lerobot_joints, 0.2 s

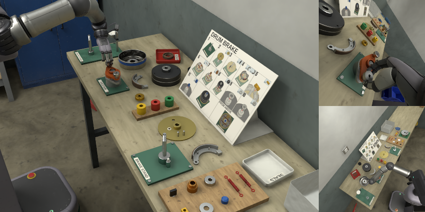R joints 108 8 45 80 109 91 -15, 491 -90 92, 0 0 -100, -29 -96 0, 20, tips 11 22 104, 20 55 105, 5 56 104, -9 34 54. Torso joints 835. Base. Camera -153 -1407 898, 47 66 -59, 82 -58 0
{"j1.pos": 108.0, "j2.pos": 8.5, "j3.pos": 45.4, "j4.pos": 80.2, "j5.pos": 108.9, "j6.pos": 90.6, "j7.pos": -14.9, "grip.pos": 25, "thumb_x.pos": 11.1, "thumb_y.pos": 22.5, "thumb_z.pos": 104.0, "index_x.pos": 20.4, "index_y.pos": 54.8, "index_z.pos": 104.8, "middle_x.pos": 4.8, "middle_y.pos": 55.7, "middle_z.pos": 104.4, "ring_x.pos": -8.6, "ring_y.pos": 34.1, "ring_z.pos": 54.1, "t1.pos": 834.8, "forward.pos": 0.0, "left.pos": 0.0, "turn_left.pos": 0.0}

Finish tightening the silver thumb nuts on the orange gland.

{"j1.pos": 103.6, "j2.pos": 8.1, "j3.pos": 46.9, "j4.pos": 67.9, "j5.pos": 120.9, "j6.pos": 96.7, "j7.pos": -1.3, "grip.pos": 5, "thumb_x.pos": 16.1, "thumb_y.pos": 44.5, "thumb_z.pos": 96.0, "index_x.pos": 18.4, "index_y.pos": 44.8, "index_z.pos": 101.8, "middle_x.pos": 4.8, "middle_y.pos": 45.7, "middle_z.pos": 100.4, "ring_x.pos": -8.6, "ring_y.pos": 34.1, "ring_z.pos": 52.1, "t1.pos": 834.9, "forward.pos": 0.0, "left.pos": 0.2, "turn_left.pos": 0.0}
